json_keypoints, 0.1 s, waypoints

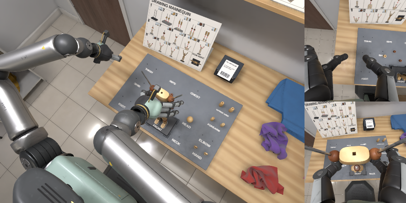R 494 -7 379, 70 0 -72, 0 -100 0, 53, tips 0 -36 145, 23 78 145, 0 35 147, -23 78 145. L 595 338 265, 50 0 -87, -1 -100 0, 36, tips 0 28 145, 23 -100 131, 0 -26 147, -23 -102 129. Base. Camera 304 -163 1049, 22 25 -94, 55 -83 -9
{"right": {"points": [410.8, -7.0, 465.0, 494.5, 29.6, 379.1, 494.4, -43.5, 378.9], "thumb": [0.0, -36.3, 144.8], "index": [23.0, 77.8, 144.6], "middle": [0.0, 34.5, 146.5], "ring": [-23.0, 78.4, 145.1]}, "left": {"points": [535.0, 338.2, 369.2, 594.7, 309.7, 265.2, 595.1, 366.1, 265.2], "thumb": [0.0, 28.0, 144.7], "index": [23.0, -100.1, 131.4], "middle": [0.0, -26.1, 146.5], "ring": [-23.0, -102.3, 129.3]}, "base": [0.0, 0.0, 0.000]}

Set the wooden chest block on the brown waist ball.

{"right": {"points": [404.6, -6.8, 464.5, 488.2, 22.3, 378.6, 488.1, -35.8, 378.4], "thumb": [0.0, -20.8, 141.9], "index": [23.0, 78.6, 144.7], "middle": [0.0, 10.7, 140.7], "ring": [-23.0, 79.0, 144.9]}, "left": {"points": [535.1, 338.4, 369.1, 594.7, 310.0, 265.0, 595.1, 366.2, 265.1], "thumb": [0.0, 27.9, 144.6], "index": [23.0, -103.5, 128.1], "middle": [0.0, -25.9, 146.5], "ring": [-23.0, -102.8, 129.7]}, "base": [0.0, 0.1, 0.000]}
